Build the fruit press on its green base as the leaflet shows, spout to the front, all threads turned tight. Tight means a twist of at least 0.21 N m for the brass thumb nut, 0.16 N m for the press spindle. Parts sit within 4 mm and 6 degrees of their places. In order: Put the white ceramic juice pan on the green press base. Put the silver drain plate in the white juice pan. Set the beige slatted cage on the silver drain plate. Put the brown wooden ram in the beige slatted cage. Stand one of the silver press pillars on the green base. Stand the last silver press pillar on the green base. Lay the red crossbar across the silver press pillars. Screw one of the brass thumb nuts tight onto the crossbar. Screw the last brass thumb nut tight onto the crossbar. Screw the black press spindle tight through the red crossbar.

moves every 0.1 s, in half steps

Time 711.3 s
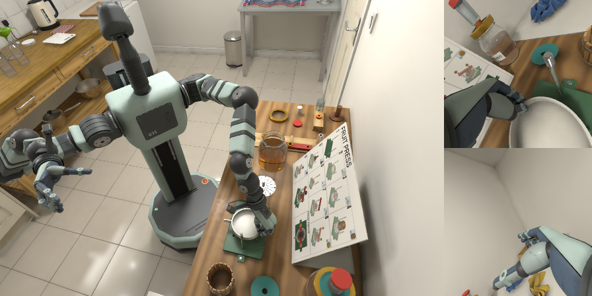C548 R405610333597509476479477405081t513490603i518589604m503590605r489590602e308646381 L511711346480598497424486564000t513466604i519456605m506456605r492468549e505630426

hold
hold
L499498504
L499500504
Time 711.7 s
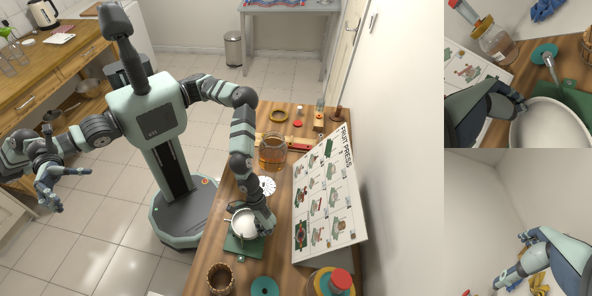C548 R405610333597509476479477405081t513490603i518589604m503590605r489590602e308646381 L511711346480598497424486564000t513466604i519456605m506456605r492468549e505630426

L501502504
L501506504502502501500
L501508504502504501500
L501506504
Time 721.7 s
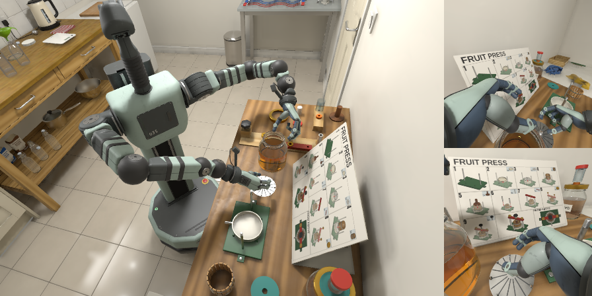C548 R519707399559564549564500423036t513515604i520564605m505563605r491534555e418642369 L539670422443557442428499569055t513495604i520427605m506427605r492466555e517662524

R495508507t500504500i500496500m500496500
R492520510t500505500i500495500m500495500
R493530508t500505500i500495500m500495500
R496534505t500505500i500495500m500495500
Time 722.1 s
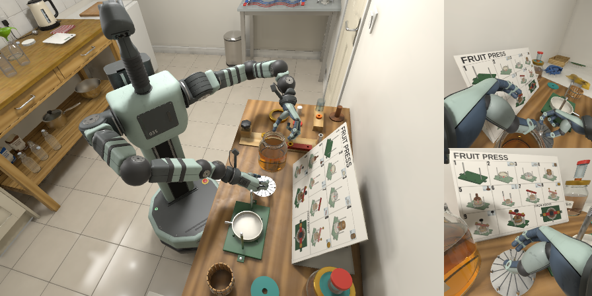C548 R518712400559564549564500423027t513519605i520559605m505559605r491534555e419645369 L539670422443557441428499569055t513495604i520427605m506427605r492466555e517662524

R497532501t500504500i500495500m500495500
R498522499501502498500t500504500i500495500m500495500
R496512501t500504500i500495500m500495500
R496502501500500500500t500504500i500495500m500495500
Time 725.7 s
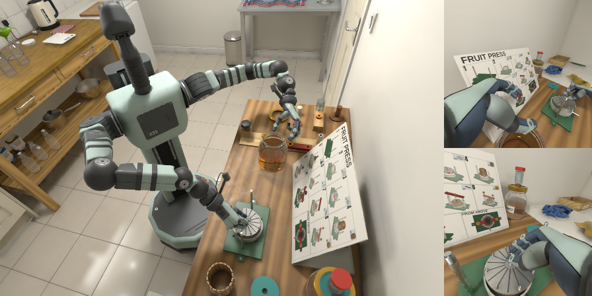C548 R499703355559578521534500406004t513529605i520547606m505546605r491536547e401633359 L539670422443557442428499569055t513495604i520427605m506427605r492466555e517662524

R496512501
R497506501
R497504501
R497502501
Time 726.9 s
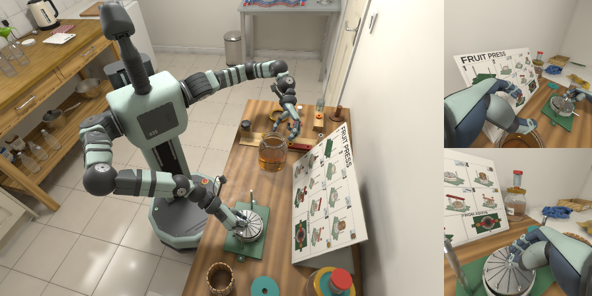C548 R499706355568571518533493406004t513529605i520547606m505546605r491536547e399637357 L539670422443557442428499569055t513495604i520427605m506427605r492466555e517662524

R493502502492500480500
R495500502493500485500
R496500501495500490500
hold
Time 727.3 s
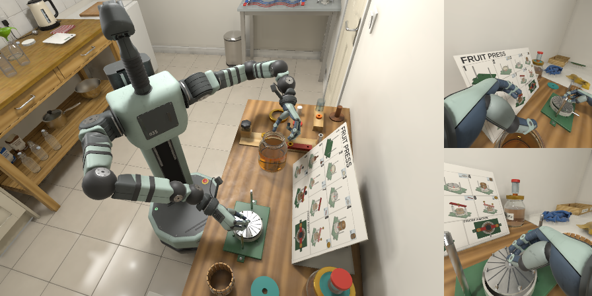C548 R499706355574566515532486406004t513529605i520547606m505546605r491536547e398640356 L539670422443557442428499569055t513495604i520427605m506427605r492466555e517662524

R497502501
R497504501
R497506501
R497508501
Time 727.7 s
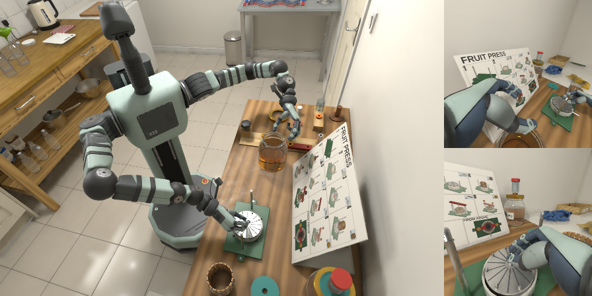C548 R499708355574565515532485406004t513529605i520547606m505546605r491536547e398640356 L539670422443557442428499569055t513495604i520427605m506427605r492466555e517662524

R497508501
R497508501
R497508501
R497508501
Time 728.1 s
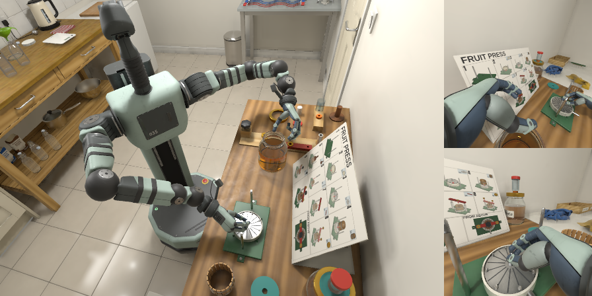C548 R499710355574565515532485406004t513529605i520547606m505546605r491536547e399642356 L539670422443557442428499569055t513495604i520427605m506427605r492466555e517662524

R498510499
R496510499
R497510501
R497508501
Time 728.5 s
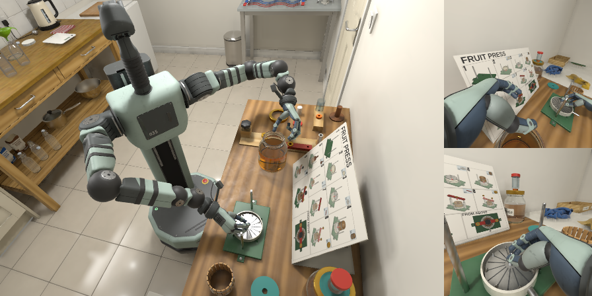C548 R499712355574565515532485406004t513529605i520547606m505546605r491536547e399643356 L539670422443557442428499569055t513495604i520427605m506427605r492466555e517662524

hold
hold
R498498499
hold
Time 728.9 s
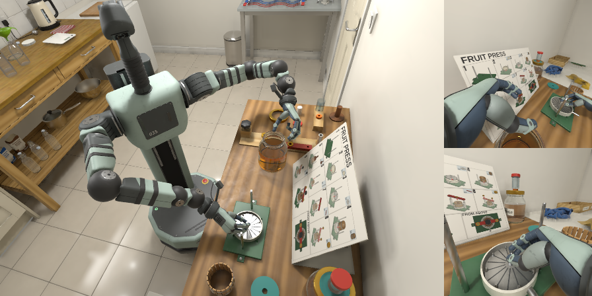C548 R499712355574565515532485406005t513529605i520547606m505546605r491536547e400644356 L539670422443557442428499569055t513495604i520427605m506427605r492466555e517662524

hold
hold
hold
hold
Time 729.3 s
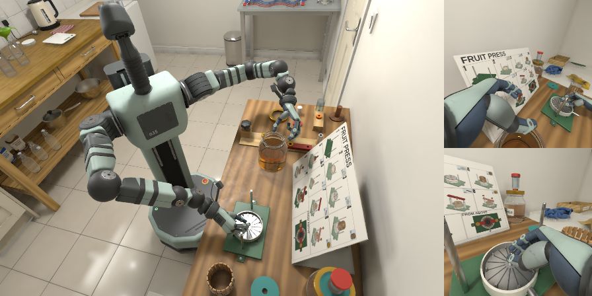C548 R499712355574565515532485406005t513529605i520547606m505546605r491536547e400643356 L539670422443557442428499569055t513495604i520427605m506427605r492466555e517662524

R497498501t502507498i499495498m500497498
R496496501t500501500i500499500m500499500
R485490499t500499500i500501500m500501500
R474484495
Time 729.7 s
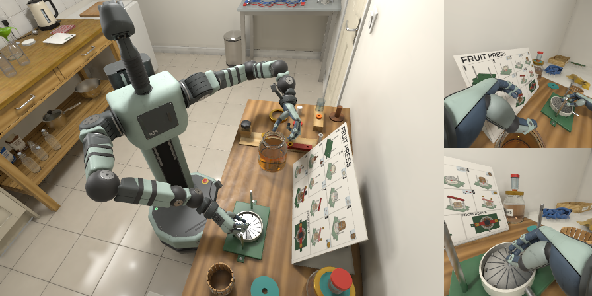C548 R497711355574565515532485406006t513529605i520548606m505546605r491536547e399643356 L539670422443557442428499569055t513495604i520427605m506427605r492466555e517662524

R455476489t500499500i500501500m500502500
R441470480502502501500t500496500i500505500m500506500r500499503
R439470456504506506500t500493500i500508499m500508500r500499504
R445470432507510509500t500491500i500510499m500510500r500499505
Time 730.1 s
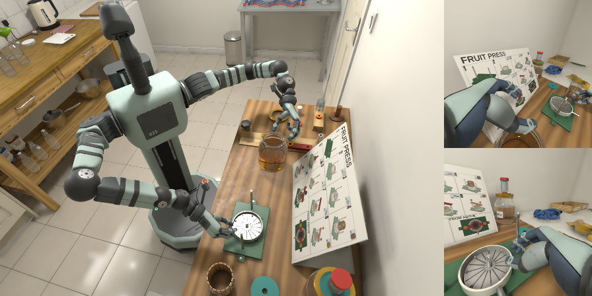C548 R485705347573567514529488405016t513524605i520553606m505553605r491535550e388636353 L539670422443557441428499569055t513495604i520427605m506427605r492466555e517662524

R453472416509512510500t500492500i500509500m500509500r500499505
R459474412511512512500t500496500
R461476417509512512500i500502500
R466482429507512509500r500500501
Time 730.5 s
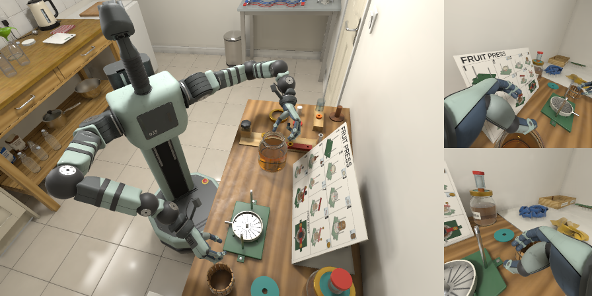C548 R477700329569572513521497402029t513519605i520560606m505560605r491534555e379631353 L539670422443557442428499569055t513495604i520427605m506427605r492466555e517662524

R472496446506508508500r500500501
R483506464504506506500
R489512482
R494514494
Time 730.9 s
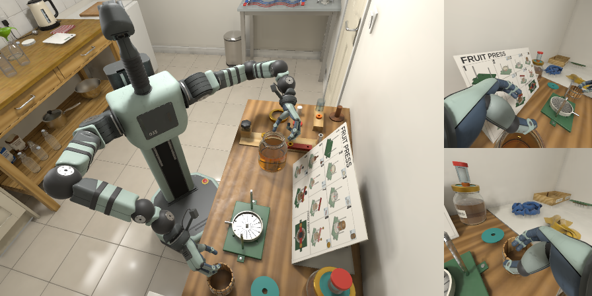C548 R474702322566574512518501402029t513518605i520560605m505560605r491534555e378630352 L539670422443557442428499569055t513495604i520427605m506427605r492466555e517662524

R496510499
R498506499
R497504501
hold
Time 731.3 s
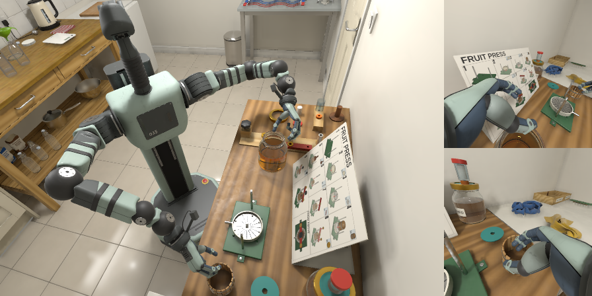C548 R474704322566574512518501402029t513518605i520560605m505560605r491534555e378632352 L539670422443557442428499569055t513495604i520427605m506427605r492466555e517662524

R497500501
hold
hold
R497506501t500503500i500498500m500498500
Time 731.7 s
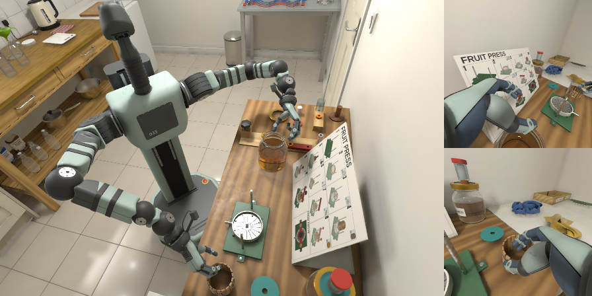C548 R474704322566574512518501402029t513518605i520560605m505560605r491534555e378632352 L539670422443557442428499569055t513495604i520427605m506427605r492466555e517662524

R499514502499502502500t500506500i500494500m500495500
R500522500m500495500
R498526499t500505500i500494500m500495500e506524496
R497524501t500505500i500494500m500495500
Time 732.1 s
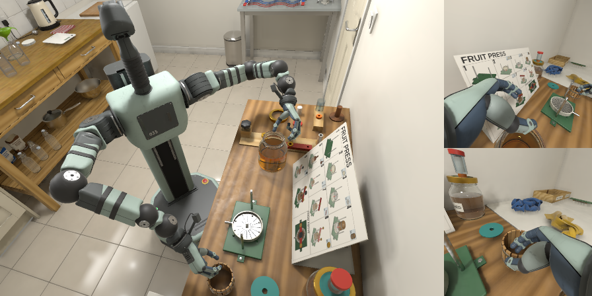C548 R474709321566574511517500401017t513525605i520553606m505554605r491534555e379635352 L539670422443557442428499569055t513495604i520427605m506427605r492466555e517662524

R497516501t500505500i500494500m500495500
R497514503t500505500i500494500m500495500
Rt500505500i500494500m500494500
Rt500505500i500494500m500495500
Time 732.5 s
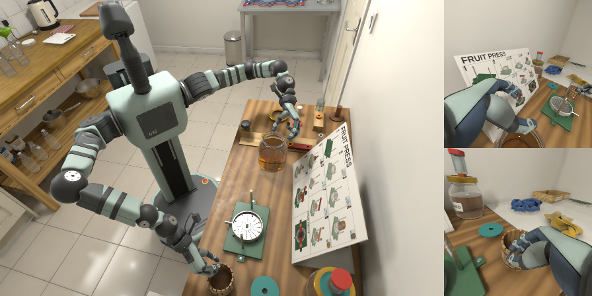C548 R474709321566575510516499401004t513531605i520546606m505548606r491533555e380636351 L539670422443557441428499569055t513495604i520427605m506427605r492466555e517662524

Rt500506500i500495500m500494500
Ri500498499m500499499
Rt501513495i498492497m499494497r501501500
Rt503524488i496487494m499488493r501501498
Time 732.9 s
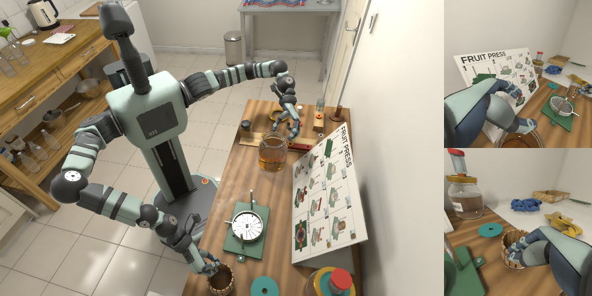C548 R474709321566574510516499401000t513533605i520543606m505546605r491534555e380636351 L539670422443557441428499569055t513495604i520427605m506427605r492466555e517662524

Rt504533480i495484491m499484490r500500497
Ri496486492m498485491
Rt505534481i496488494m497483491r500500498
Rt506533481r500500498
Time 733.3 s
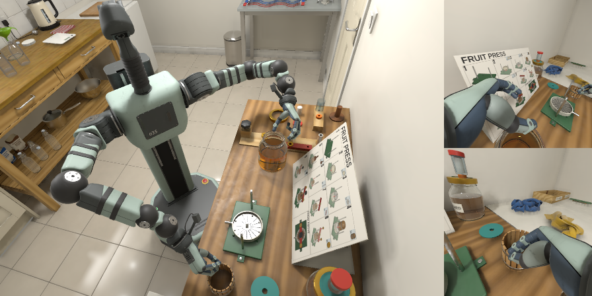C548 R474709321567574511516500401000t512534604i519540605m506545605r492534552e380636351 L539670422443557441428499569055t513495604i520427605m506427605r492466555e517662524

Rr500500498
hold
Rm497483489r500501498
hold
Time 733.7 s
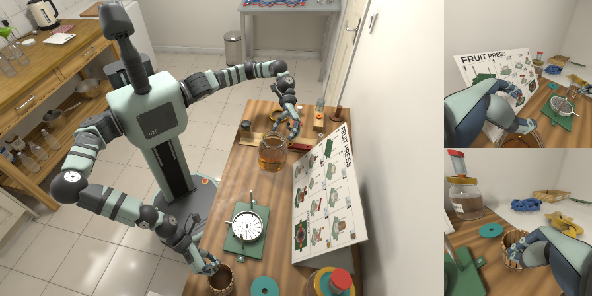C548 R474709321567574511516500401000t512534604i520539605m506545606r491534549e380636351 L539670422443557441428499569055t513495604i520427605m506427605r492466555e517662524

hold
Ri497492496r500497500
hold
hold
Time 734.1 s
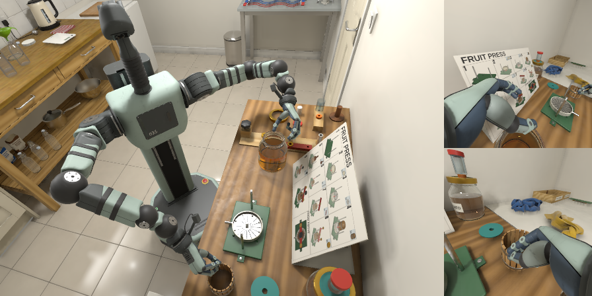C548 R474709321567574511516500401000t513534604i521539605m506545605r492532549e379636351 L539670422443557441428499569055t513495604i520427605m506427605r492466555e517662524

hold
hold
Ri496493497
hold
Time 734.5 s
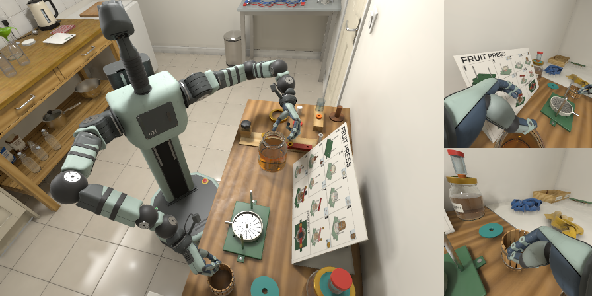C548 R474709321567574511516500401000t513534604i521540605m506545606r491531549e379636351 L539670422443557441428499569055t513495604i520427605m506427605r492466555e517662524

hold
hold
R495502502
R494486504501498503500
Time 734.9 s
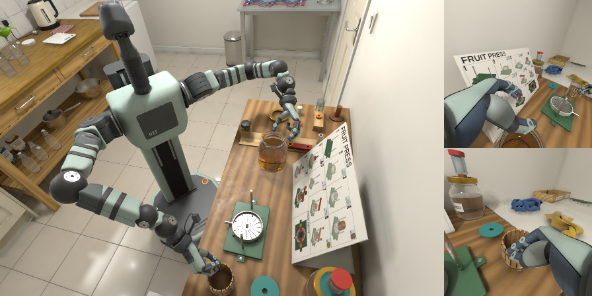C548 R474709322566574511517500401000t512535604i520540605m506546606r491531549e379636351 L539670422443557442428499569055t513495604i520427605m506427605r492466555e517662524

R491462520499496502500
R482440540498494499500
R475432561498490499500
R474436574496488499500t504530482i497491496
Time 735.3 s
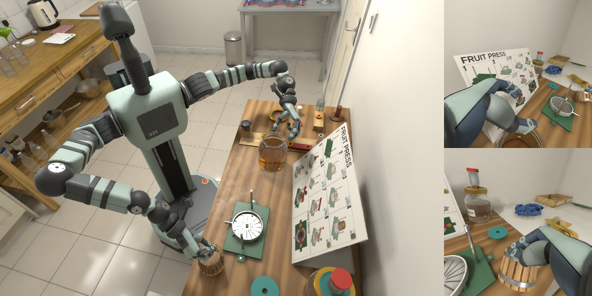C548 R470697332565574514523499403000t516539603i521543606m505545605r491531549e373628353 L539670422443557441428499569055t513495604i520427605m506427605r492466555e517662524

R484446583496486499500t503528482
R499458589496486499500m499489494
R519474591496486499500t501526483
R534490592496486499500e544486509
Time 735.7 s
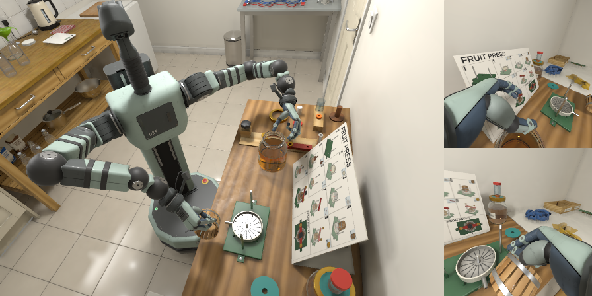C548 R472689351565574518532495406000t517545601i524546607m505540603r491531549e372620356 L539670422443557442428499569055t513495604i520427605m506427605r492466555e517662524

R540498592496486499500e558494510
R533500575498490499500e554494510
R514498539500494500500m500497497
Rt500517488m500497498
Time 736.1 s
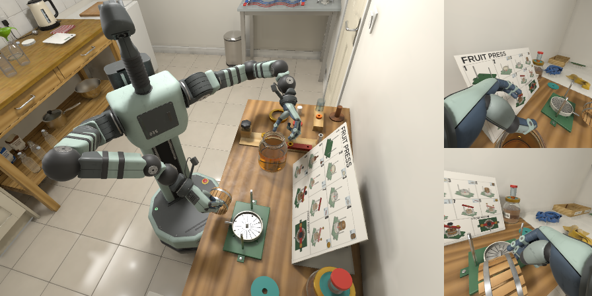C548 R478689364564574521538494408000t515550598i523543606m505536600r491531549e382618358 L539670422443557441428499569055t513495604i520427605m506427605r492466555e517662524

R496498499t502515489m500497498
Rt503514490m500498499
hold
Rt502514490
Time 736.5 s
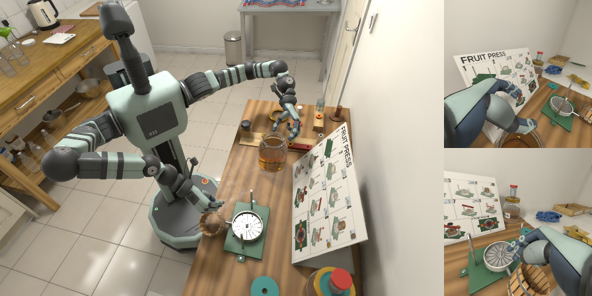C548 R478689363564574522539494408000t516550598i523543606m505535600r491531549e382618358 L539670422443557442428499569055t513495604i520427605m506427605r492466555e517662524

hold
hold
hold
hold
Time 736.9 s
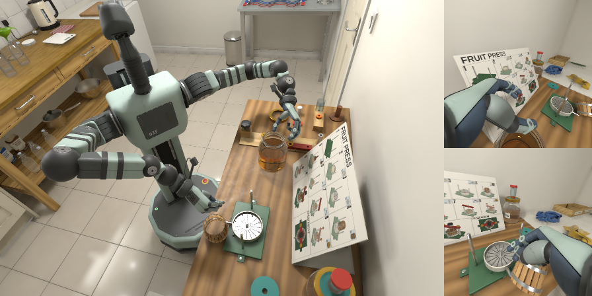C548 R478689363564574522539494408000t515550598i523543606m505535600r491531549e382618358 L539670422443557442428499569055t513495604i520427605m506427605r492466555e517662524

hold
hold
hold
hold
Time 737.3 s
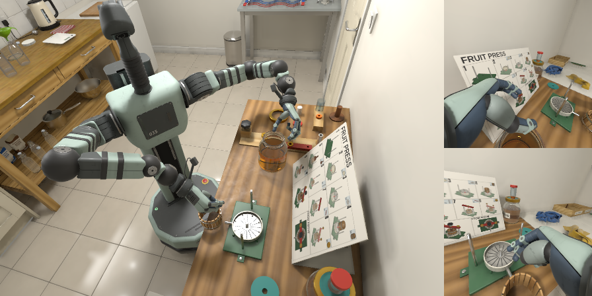C548 R478689363564574522539494408000t515550598i523543606m505535600r491531549e382618358 L539670422443557442428499569055t513495604i520427605m506427605r492466555e517662524

hold
hold
hold
hold
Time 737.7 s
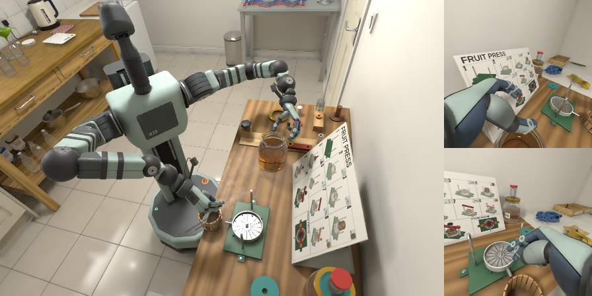C548 R478689363564574522539494408000t515550598i523543606m505535600r491531549e382618358 L539670422443557442428499569055t513495604i520427605m506427605r492466555e517662524

hold
R491506495503496499500t497483506i497502499m501510505r500502506
R482516485506492496500t497478508i498508500m501514505
R469530472511488493500t497476506i500509499m501516504
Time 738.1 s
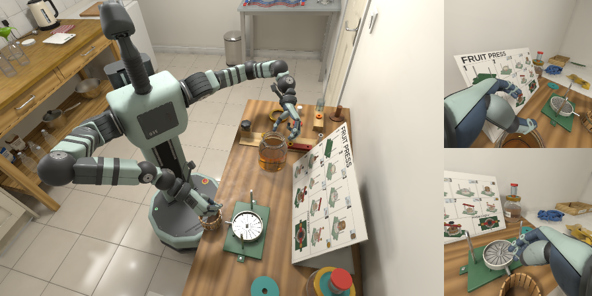C548 R476692361564572526542496409000t514546599i521546605m505537599r492533554e378621356 L539670422443557441428499569055t513495604i520427605m506427605r492466555e517662524

R463540466513484492500t497474506i501513501m500520505r500501502
R468542470511484493500t497476504i501511500m500516504
R479538482506490494500t499488501i499508500m499511502
R490528492t500495500m500506501
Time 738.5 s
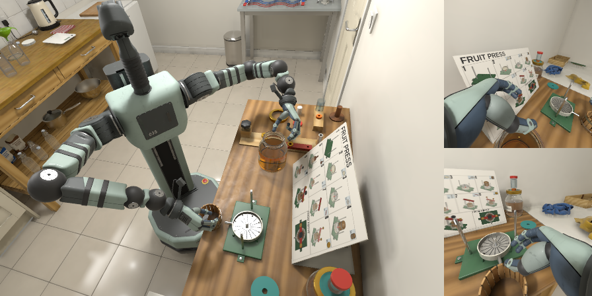C548 R470701356564567537550500413025t512520605i521558605m505557605r491534555e367632351 L539670421443558442428499569055t513495604i520427605m506427605r492466555e517662524

R496518499501498498500i499501500
R497512501t501500500i499500500m501501500
R497508501
R498504499
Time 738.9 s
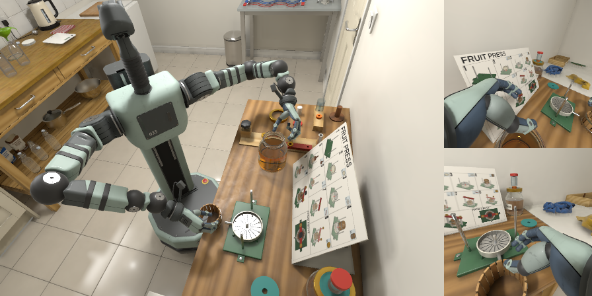C548 R470703356564567538551500414027t512520605i520559605m505559605r491534555e367634351 L539670422443557442428499569055t513495604i520427605m506427605r492466555e517662524

hold
R497500501
hold
hold
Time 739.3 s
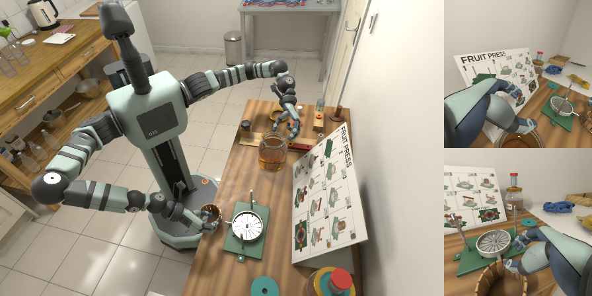C548 R470703356564567538551500414027t513520605i520559605m506559605r491534555e367634351 L539670422443557442428499569055t513495604i520427605m506427605r492466555e517662524

hold
R497504501502500501500t500503500i500499500m500499500
R499508504t500504500i500496500m500496500
R499516504t501509498i499496499m500496499
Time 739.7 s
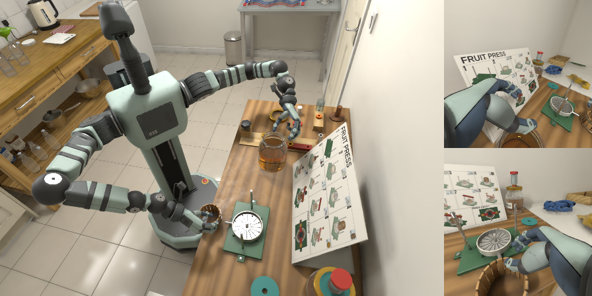C548 R470705357564566538551501414022t513523605i520557605m506557605r491534555e367635351 L539670422443557442428499569055t513495604i520427605m506427605r492466555e517662524

R497524501t500501500i500499500m500499500
R498528499t499500500
R497526501500500500500t500510497i500495499m499495499r500500499
R497518501t500499500i500500501m500499500r500500501
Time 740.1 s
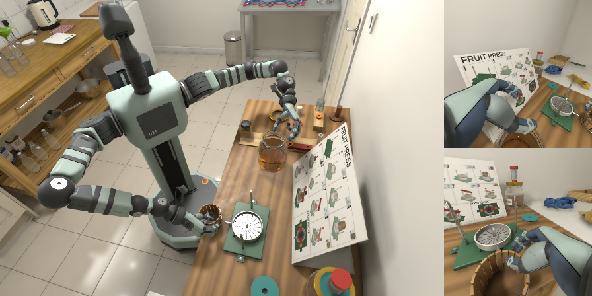C548 R470711357564567538551501414012t513529603i520554605m505554604r491534555e369639350 L539670422443557442428499569055t513495604i520427605m506427605r492466555e517662524

R496512501t500503500i500499500m500499500r500500501
Rt500494502r500500501
R498500499m500501501
hold
